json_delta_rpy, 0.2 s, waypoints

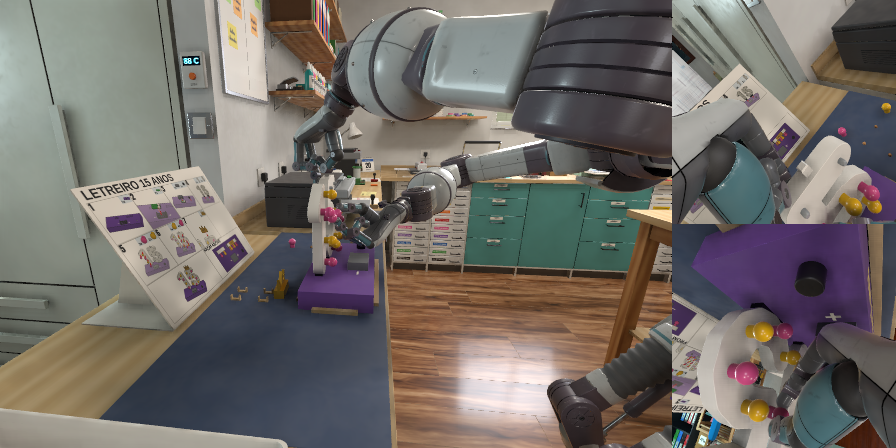R 764 -21 166, 72 52 47, 17 52 -84, 4, tips 22 40 153, 24 72 154, 9 56 79. L 821 -24 249, 1 0 -100, -91 42 -1, 0, tips 30 -54 100, 26 -60 154, 8 -55 93. Base. Camera 683 716 354, 12 -96 -27, -99 -13 0

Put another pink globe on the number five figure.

{"right": {"position": {"x": 1.2, "y": 0.2, "z": 0.2}, "rotation": {"roll": 0.0, "pitch": 0.1, "yaw": 0.0}, "grip": 0.05, "thumb": {"thumb_x": 0.7, "thumb_y": -2.1, "thumb_z": 0.0}, "index": {"index_x": 0.0, "index_y": 1.0, "index_z": 0.0}, "middle": {"middle_x": 0.0, "middle_y": -0.2, "middle_z": -0.2}}, "left": {"position": {"x": -0.4, "y": -0.1, "z": -0.3}, "rotation": {"roll": 0.2, "pitch": 0.1, "yaw": -0.4}, "thumb": {"thumb_x": -0.4, "thumb_y": -1.0, "thumb_z": -0.1}, "index": {"index_x": -0.1, "index_y": 3.3, "index_z": -0.9}, "middle": {"middle_x": 0.0, "middle_y": 0.0, "middle_z": -0.1}}}
